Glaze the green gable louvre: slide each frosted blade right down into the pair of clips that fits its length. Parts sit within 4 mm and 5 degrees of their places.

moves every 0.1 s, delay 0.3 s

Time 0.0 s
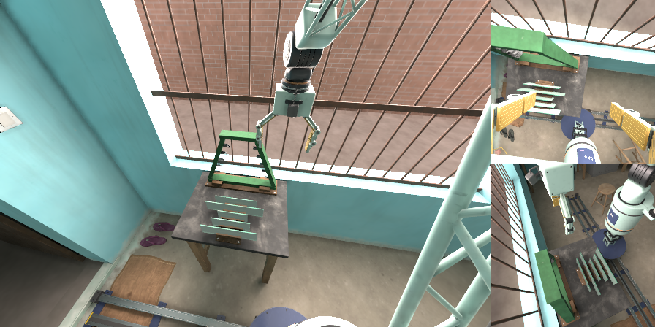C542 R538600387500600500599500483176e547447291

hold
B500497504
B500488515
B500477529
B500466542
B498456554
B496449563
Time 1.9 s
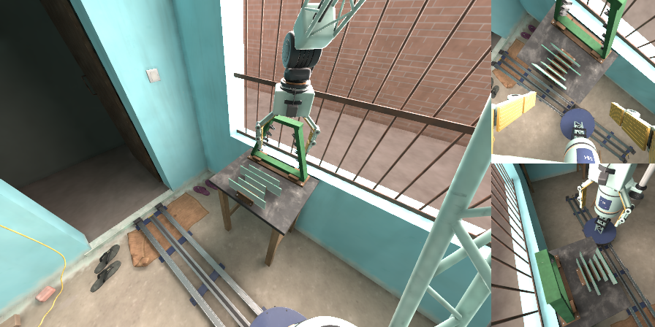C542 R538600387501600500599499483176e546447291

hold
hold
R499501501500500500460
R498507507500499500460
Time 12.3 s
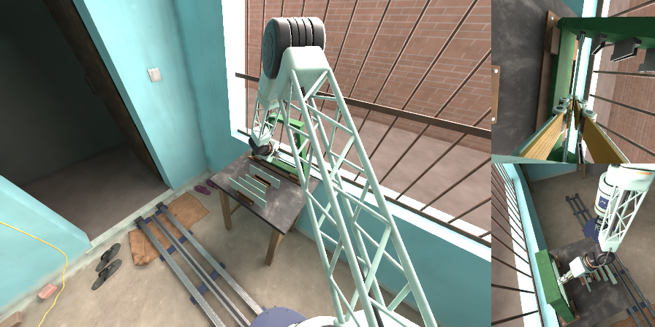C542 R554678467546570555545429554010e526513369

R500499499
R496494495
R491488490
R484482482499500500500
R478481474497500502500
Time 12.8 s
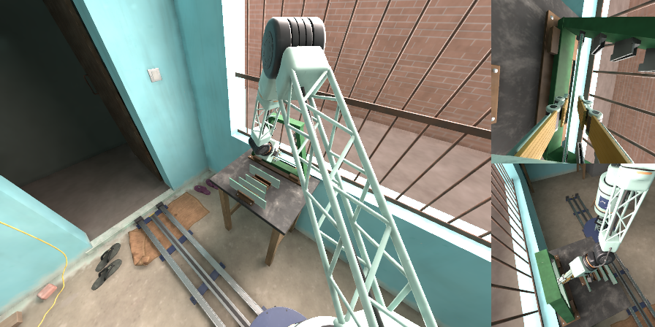C542 R554678467546570555545429554024e526513369

R473484467493500505500
R471489463489501508500
R470494464487501510500
R471497466486500511500
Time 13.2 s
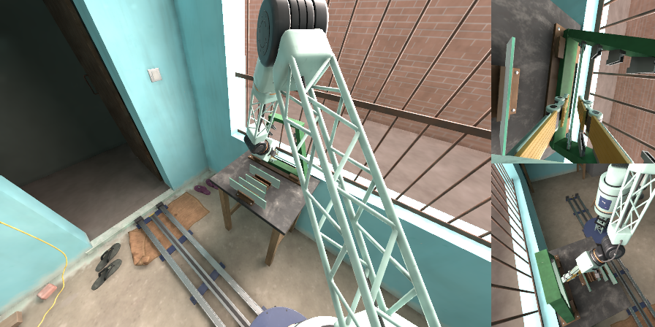C542 R546671457544572553546431556024e522505363

R473498469487500510500
R475499470488501510500
R476500471489501509500
R477501473489500509500
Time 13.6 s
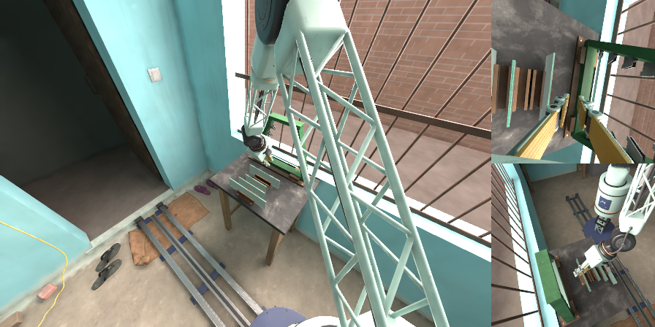C542 R533668442533585540554448566024e520493353

R476502472488500509500
R476503472489500510500
R475504472489500510500
R476504471488500510500
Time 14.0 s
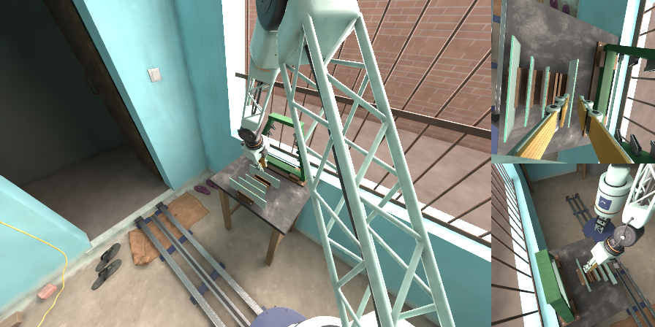C542 R523667429523593527560464572024e520488348

R475505470488500510500
R473506468488500510500
R473508469489500509500
R478510475493500507500
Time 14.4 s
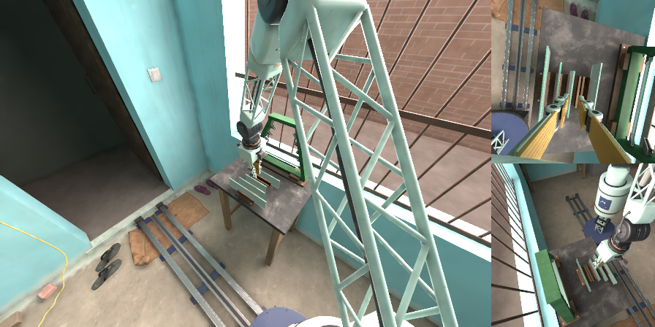C542 R512669417511599513563483576024e520485346

R485510482496500504500
R491509490
R495507496498500502500
hold
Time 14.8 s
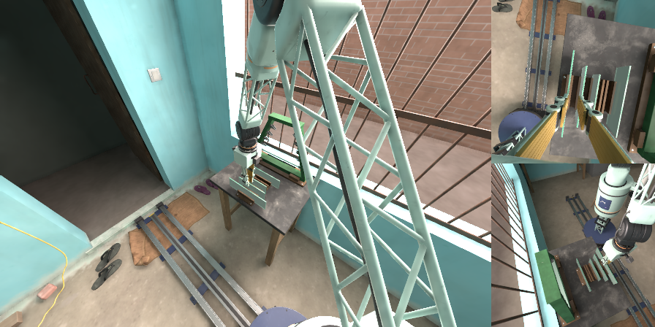C542 R502672405502600502564497577024e518486346

hold
hold
R500500500
R500504500
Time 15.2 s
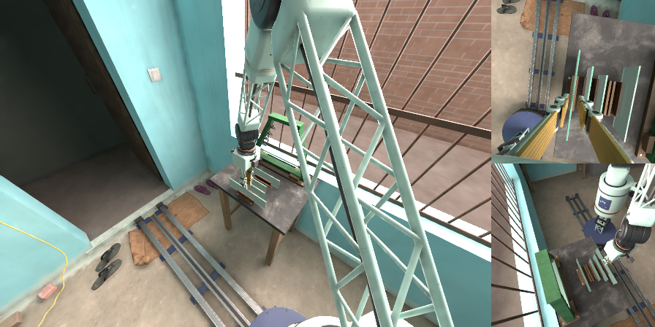C542 R500674403500600500564500577024e517487347

R500512500
R500520500
R500526500
R500525500
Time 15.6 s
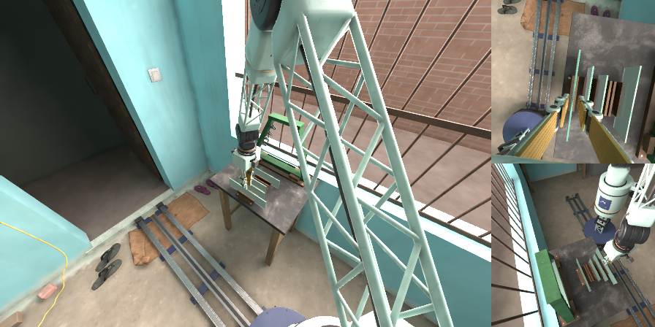C542 R500676403500600500564500577024e517488347

R500518500
R500509499
hold
hold
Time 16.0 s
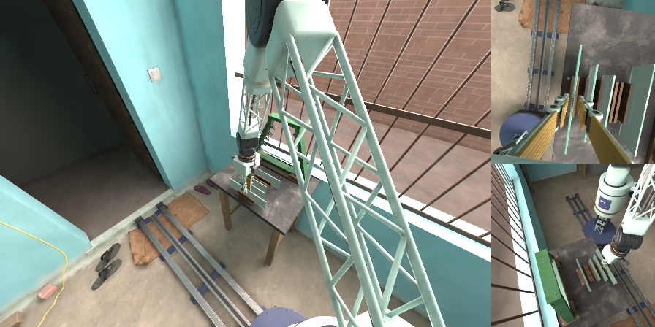C542 R500686403500600499564501577024e516495353

R500500500500500500476
hold
R500500500
hold
hold
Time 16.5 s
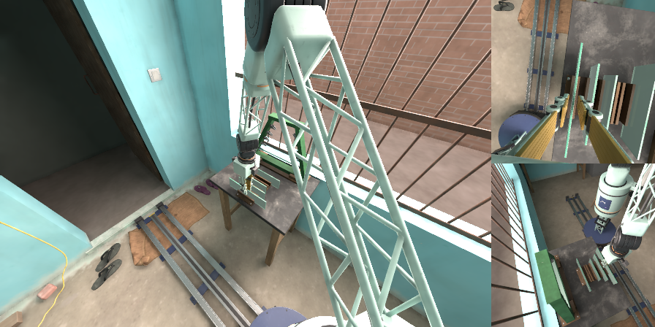C542 R500688403500600500564500577024e515496354

hold
R500499500
R500492500
R500481500
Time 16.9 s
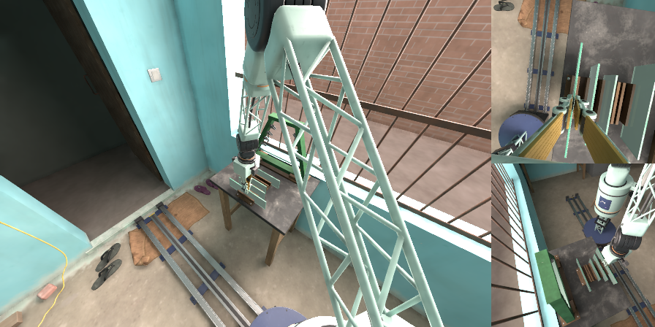C542 R500687403500600500564500577004e515496354

R500467500
R501457501
R506451507501500498500
R512451514503500497500
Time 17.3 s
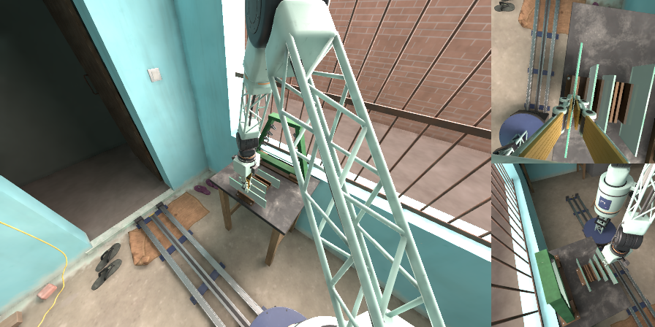C542 R500684403500600500564500577004e516494352

R518457522506500494500
R524463529510500491500
R526471533513500489500
R528478534514500488500
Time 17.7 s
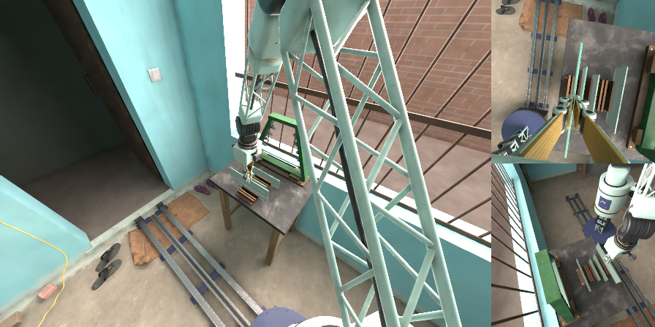C542 R503664406502600503564497577004e520481341

R527485534513500488500
R526489532513500489500
R526492531513500489500
R526495531513500489500
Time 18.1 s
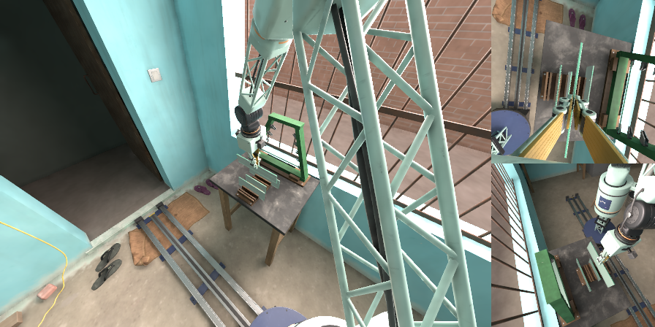C542 R514650419515597519562476575004e522475335

R525498532512501489500
R526500533513501489500
R527502534513500489500
R526504533513499490500
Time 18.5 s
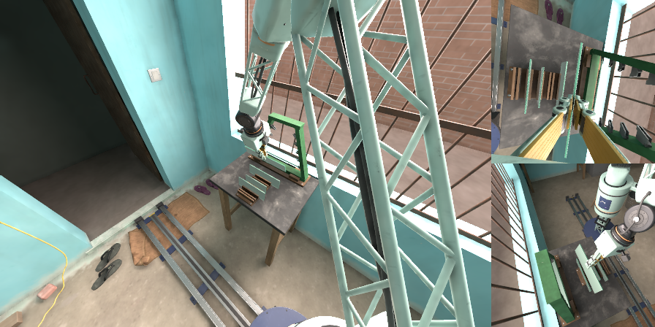C542 R526647433529589535557455569004e522476336

R523505530511499492500
R519504524508500494500
R513503516504500496500
R508502509
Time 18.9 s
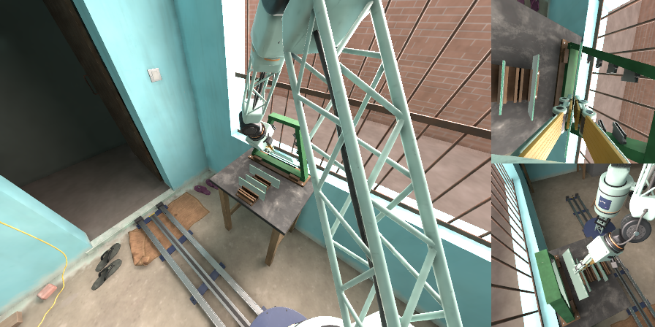C542 R536647446540579547551438560004e521483344

R504501504
R501501501
hold
hold
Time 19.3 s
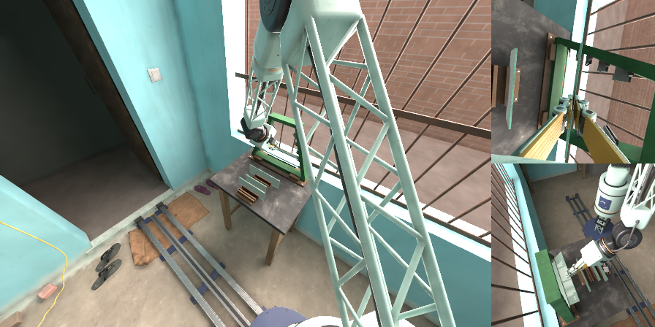C542 R544648456545571554546430554004e522488349

R502504502
R504507505501500499500
R505509507
R505509506
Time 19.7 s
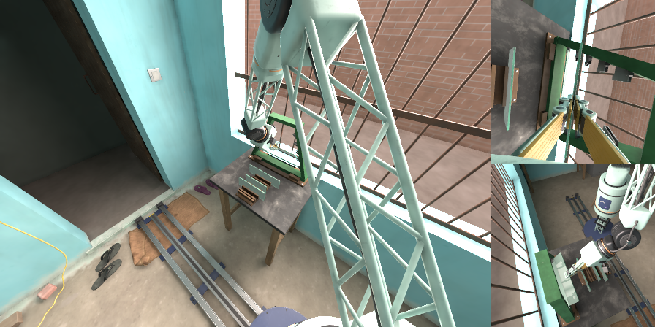C542 R544649456545571554545429554004e522489350

R505509505
R505509505
R506511507
R507513509
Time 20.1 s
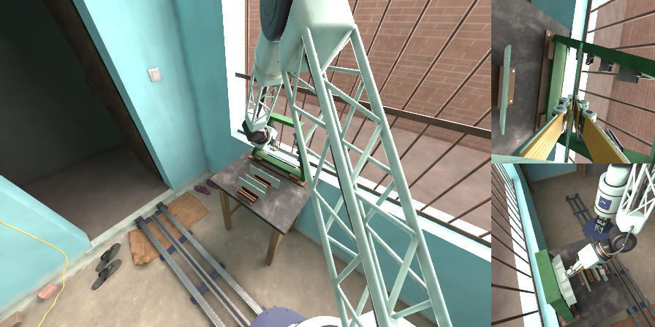C542 R546653458546570554545429554004e523492353

R508514511
R509513511
R509513510
R507511508
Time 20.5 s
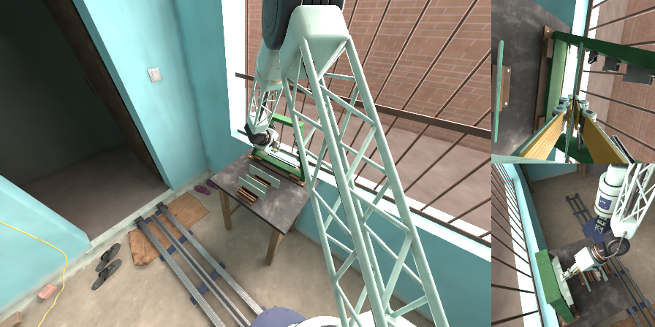C542 R549658462546570554545429554004e524497357

R504507506
R503504504
hold
hold
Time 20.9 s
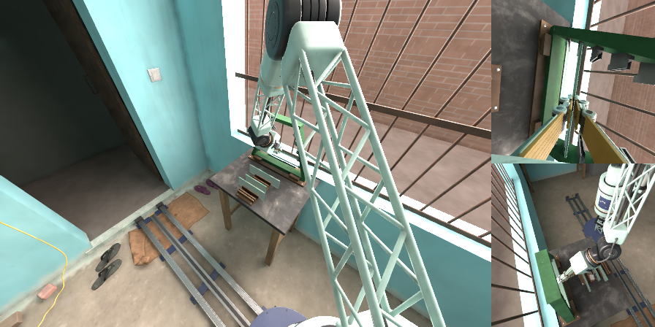C542 R553664466546570554545429554004e526502362

hold
hold
R500501501500500500518
hold
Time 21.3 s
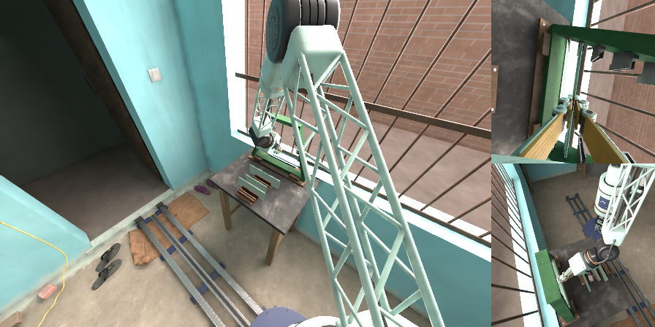C542 R554665467546570555545429554004e527503363

hold
hold
hold
hold
R499499499
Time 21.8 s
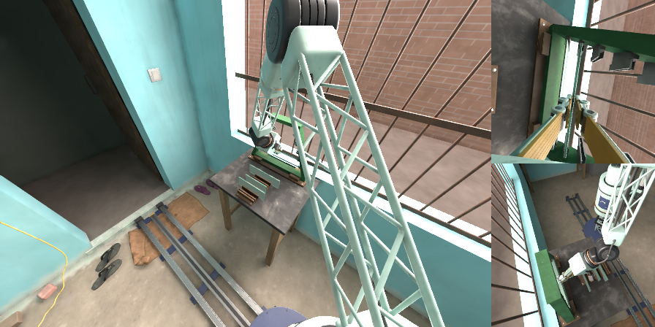C542 R554665467546570555545429554008e527504363

R496494495
R492488489
R486483482497500503500
R481485478494500505500
R483490478491501507500
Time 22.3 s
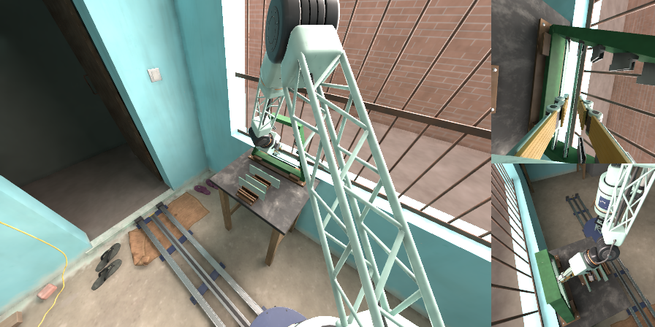C542 R553664466546570555545429554024e526503362

R485498481488501509500
R488502484487500510500
R487502486488500509500
R487504486489500509500
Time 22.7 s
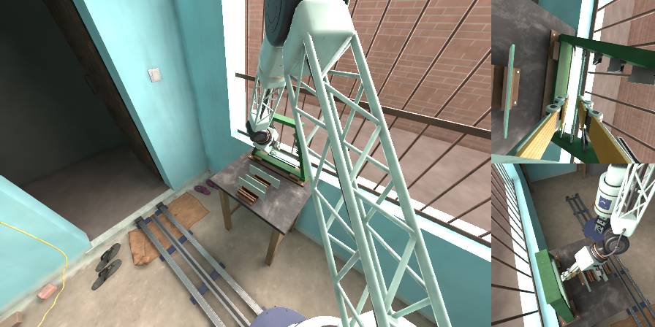C542 R546658458541576550549435558024e525493355

R488506486490500509500
R489506486490500510500
R489508486489500510500
R489509486488500510500
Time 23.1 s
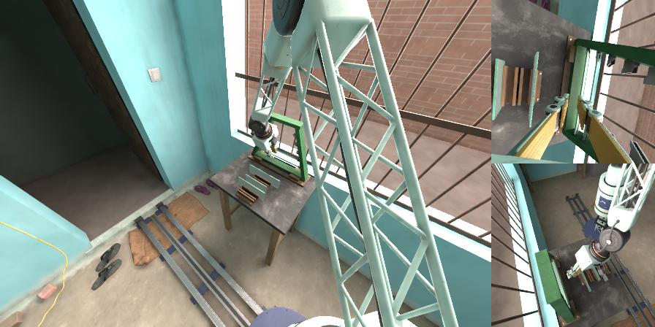C542 R541659452532587538555450567024e528490352

R488511486488500510500
R487514486487500511500
R488516487487500512500
R490518489488500511500
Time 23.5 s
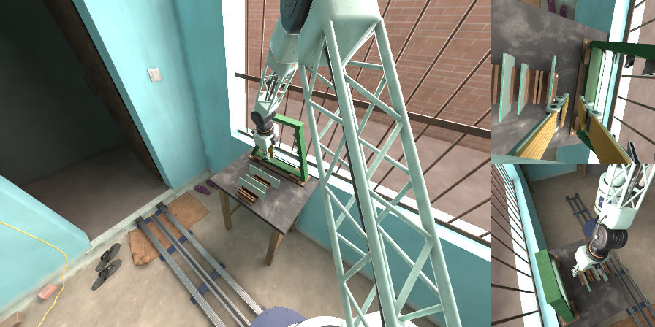C542 R536662445519595522561470573024e532489352

R491519491491499509500
R494518494495499506500
R498513497497500503500
R499507499
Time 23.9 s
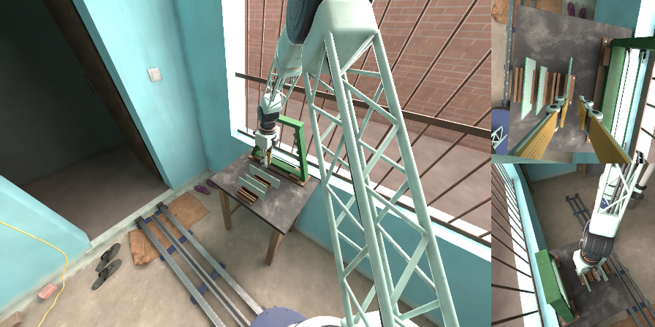C542 R530668439505600505564493576024e536495358

hold
hold
hold
R500502500
